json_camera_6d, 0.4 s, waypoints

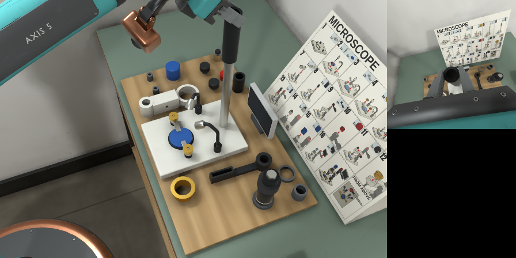R 75 -218 721, 66 19 72, 36 76 -54, 32. Camera 864, -1 -57 -82
{"arm": {"position": [0.075, -0.218, 0.721], "rotation": [0.654, -0.618, -0.437, 0.361, 0.762, -0.537], "gripper": 0.032}}

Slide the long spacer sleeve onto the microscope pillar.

{"arm": {"position": [0.076, -0.130, 0.849], "rotation": [0.654, -0.617, -0.437, 0.361, 0.762, -0.537], "gripper": 0.023}}
